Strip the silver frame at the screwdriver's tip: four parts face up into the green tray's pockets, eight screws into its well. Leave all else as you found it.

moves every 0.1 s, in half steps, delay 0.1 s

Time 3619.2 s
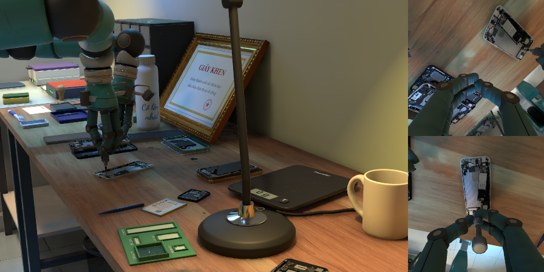C514 R441582548500600500580500440004t500489644i512510646m488511646e447507476 L443584586481595476467471410000t500505645i512497647m488495646e382528618

R499504496498392500500
R499506496498390500500
R499506496500390500500e501506494
R499504496500388500500
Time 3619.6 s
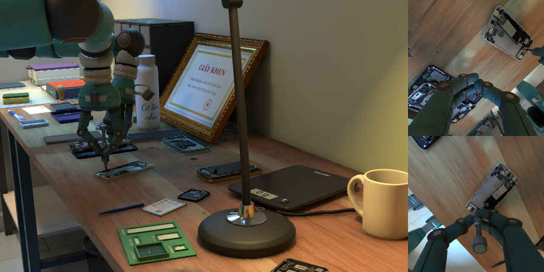C514 R441583548500600499599500514004t500489644i512510646m488511646e447507475 L443584586481595476467471410000t500505645i512497647m488495646e382528618

R501504496500390500500
R501504496498390502500e500500500
R501504496498390500500
R504504497500390500500
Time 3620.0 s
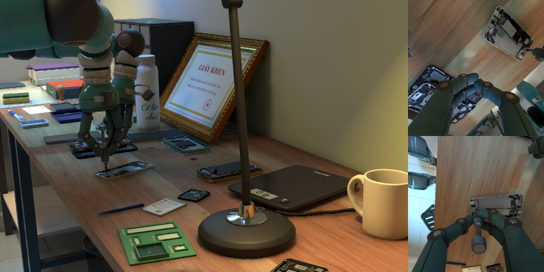C514 R441583547500600500567500575004t500489644i512510646m488511646e447507475 L443584585481595476467471410000t500505645i512497647m488495646e382528618

R504504497500390502500
R504504497498398502500e500504500
R502504500498434500500
hold
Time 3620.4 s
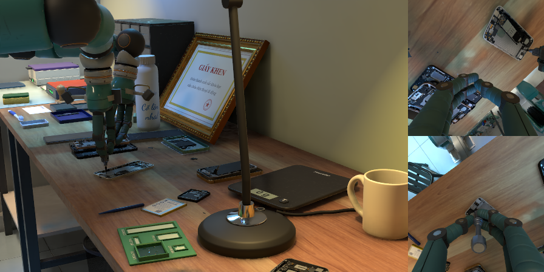C514 R442582547500600500488500599004t500489644i512510646m488511646e447508474 L443584585481595476467471410000t500505645i512497647m488495646e382528618

hold
R502504498
hold
hold
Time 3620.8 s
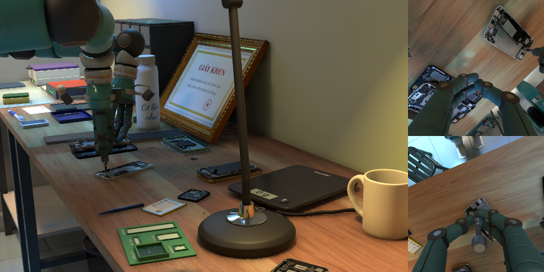C514 R442582547500600500484500599004t500489644i512510646m488511646e447508474 L443584586481595476467471410000t500505645i512497647m488495646e382528618

hold
hold
hold
hold
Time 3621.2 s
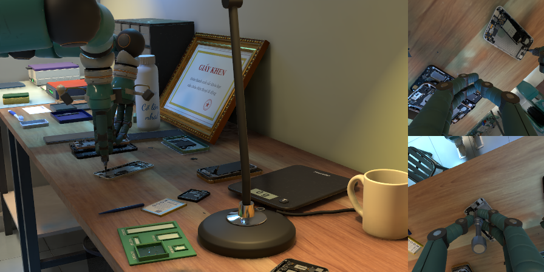C514 R442582547500600500484500599004t500489644i512510646m488511646e447508474 L443584585481595476467471410000t500505645i512497647m488495646e382528618

hold
hold
hold
R500506500500468500500
